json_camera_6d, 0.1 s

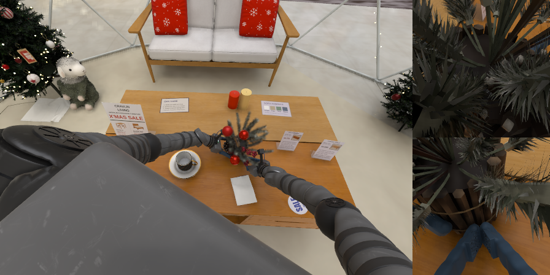R 219 122 972, -33 -20 92, 90 -36 25, 0. L 163 70 991, 82 28 51, 6 83 -55, 106. Camera 1414, 0 -56 -83
{"right": {"position": [0.219, 0.122, 0.972], "rotation": [-0.283, -0.910, -0.302, 0.900, -0.361, 0.245], "gripper": 0.000}, "left": {"position": [0.163, 0.070, 0.991], "rotation": [0.576, -0.482, -0.661, 0.059, 0.830, -0.554], "gripper": 0.106}}

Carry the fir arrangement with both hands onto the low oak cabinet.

{"right": {"position": [0.215, 0.103, 0.947], "rotation": [-0.280, -0.909, -0.308, 0.898, -0.362, 0.249], "gripper": 0.000}, "left": {"position": [0.166, 0.056, 0.963], "rotation": [0.571, -0.484, -0.663, 0.053, 0.828, -0.559], "gripper": 0.098}}
